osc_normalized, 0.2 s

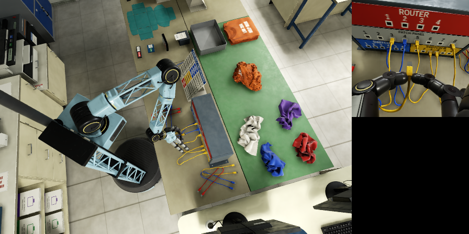R 339 -405 172, 48 -52 -71, -71 -71 4, 6, tips 0 -17 159, 30 126 155, 0 12 161, -30 124 158. Camera -26 -639 1659, 30 22 -93, 48 -88 -5

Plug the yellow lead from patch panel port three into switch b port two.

[-0.003, -0.268, -0.113, 0.000, 0.006, -0.043, 1.00, 0.000, 0.000, 0.000, 0.000, 0.000, 0.000, 0.000, 0.000, 0.000, 0.000, 0.000, 0.000]
